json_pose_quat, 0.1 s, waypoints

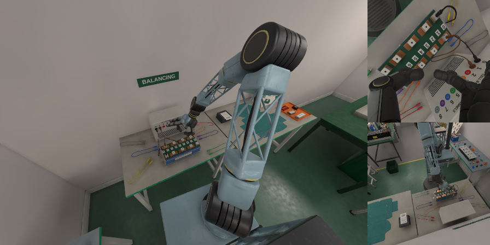R 599 -18 233, 7 36 -93, 65 69 32, 19, tips 0 -22 158, 30 124 157, 0 20 160, -30 124 157. Camera 17 176 953, 67 -23 -71, -33 -94 0
{"arm": {"position": [0.599, -0.018, 0.233], "rotation": [0.030, -0.349, -0.918, -0.184], "gripper": 0.019, "thumb": [0.000, -0.022, 0.158], "index": [0.030, 0.124, 0.157], "middle": [0.000, 0.020, 0.160], "ring": [-0.030, 0.124, 0.157]}}

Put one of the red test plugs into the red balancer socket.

{"arm": {"position": [0.630, -0.058, 0.217], "rotation": [0.004, -0.195, -0.961, -0.196], "index": [0.030, 0.125, 0.156], "middle": [0.000, 0.021, 0.161], "ring": [-0.030, 0.124, 0.158]}}
